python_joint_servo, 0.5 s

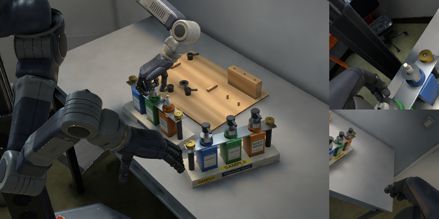R joints 107 57 -40 99 81 -108 -35, 271 -523 383, 0 1 -100, 98 20 0, 96, tips 15 -12 123, 21 106 124, 4 106 125, -13 107 122, -28 104 102. L joints 14 71 -101 71 106 -94 -124, 365 50 161, 0 0 -100, 100 -1 0, 37, tips 16 -21 125, 24 -73 125, 7 -74 125, -10 -40 60, -22 -39 54. Torso joints 704. Base. Camera 212 -1287 1160, 10 77 -63, 98 -19 -7
right.servo_j([1.860, 0.995, -0.699, 1.725, 1.413, -1.892, -0.613])
right.gripper.move(0.096)
right.move_thumb(0.015, -0.012, 0.123)
right.move_index(0.021, 0.106, 0.124)
right.move_middle(0.004, 0.106, 0.125)
right.move_ring(-0.013, 0.107, 0.122)
right.move_little(-0.028, 0.104, 0.102)
left.servo_j([0.244, 1.233, -1.764, 1.231, 1.853, -1.635, -2.158])
left.gripper.move(0.037)
left.move_thumb(0.016, -0.021, 0.125)
left.move_index(0.024, -0.073, 0.125)
left.move_middle(0.007, -0.074, 0.125)
left.move_ring(-0.010, -0.040, 0.060)
left.move_little(-0.022, -0.039, 0.054)
torso.move(0.704)
base.move(0.000, 0.000, 0.000)

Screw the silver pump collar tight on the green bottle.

right.servo_j([1.860, 0.995, -0.699, 1.723, 1.412, -1.892, -0.615])
left.servo_j([0.674, 1.143, -1.794, 1.551, 1.776, -1.140, -1.337])
left.gripper.move(0.040)
left.move_thumb(0.015, -0.019, 0.125)
left.move_index(0.024, -0.074, 0.125)
left.move_ring(-0.010, -0.039, 0.064)
left.move_little(-0.021, -0.038, 0.058)
